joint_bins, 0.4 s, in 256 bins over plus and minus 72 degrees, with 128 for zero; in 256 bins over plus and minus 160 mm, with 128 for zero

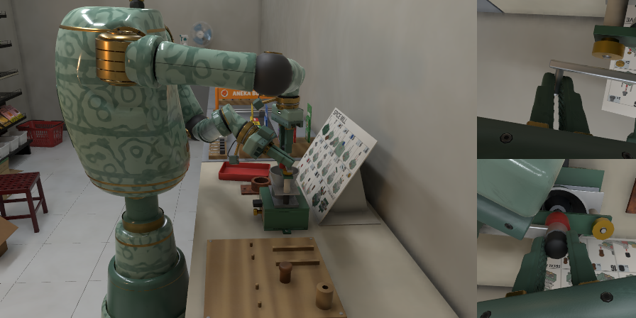R joints 88 12 -97 90 115 -98 91, 430 -5 1052, 0 0 -100, -30 95 0, 22. L joints 25 4 -65 109 2 -82 69, 425 -102 1043, 80 -38 -46, 43 91 0, 7. Torso joints 453. Base. Camera 242 -1132 1431, 4 94 -34, 100 -4 0

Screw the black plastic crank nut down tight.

131 128 125 129 129 132 158 0 128 128 128 128 128 128 128 0 128 128 128 128
